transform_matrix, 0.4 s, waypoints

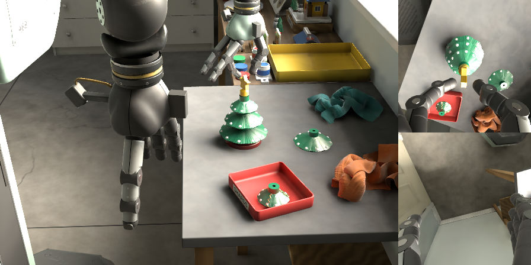R 492 -437 1056, 0 0 -100, 0 100 0, 126, tips 0 -75 145, 23 74 147, 0 74 147, -23 74 147. L 553 203 939, 0 0 -100, 79 61 0, 23, tips 0 21 145, 23 -102 129, 0 -19 147, -23 -102 129. Camera 675 -987 1461, -17 85 -50, 98 19 -2
right matrix: -1.000 0.000 -0.002 0.492 0.000 1.000 0.001 -0.437 0.002 0.001 -1.000 1.056; gripper: 0.126; thumb: 0.000 -0.075 0.145; index: 0.023 0.074 0.147; middle: 0.000 0.074 0.147; ring: -0.023 0.074 0.147
left matrix: -0.611 0.792 0.003 0.553 0.792 0.611 -0.003 0.203 -0.004 0.000 -1.000 0.939; gripper: 0.023; thumb: 0.000 0.021 0.145; index: 0.023 -0.102 0.129; middle: 0.000 -0.019 0.147; ring: -0.023 -0.102 0.129

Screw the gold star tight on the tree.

right matrix: -1.000 -0.001 -0.002 0.492 -0.001 1.000 0.002 -0.437 0.002 0.002 -1.000 1.056
left matrix: -1.000 -0.010 0.003 0.553 -0.010 1.000 -0.002 0.202 -0.003 -0.002 -1.000 0.939; thumb: 0.000 0.022 0.144; index: 0.023 -0.102 0.130; middle: 0.000 -0.019 0.146; ring: -0.023 -0.102 0.130
